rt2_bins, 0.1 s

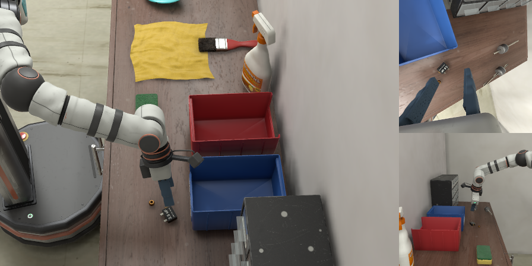R 374 -586 958, 8 -47 -88, -19 -87 45, 64. Camera 271 -1139 2091, 16 53 -83, 97 -25 3

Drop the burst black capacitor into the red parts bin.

0 128 124 120 139 121 134 85
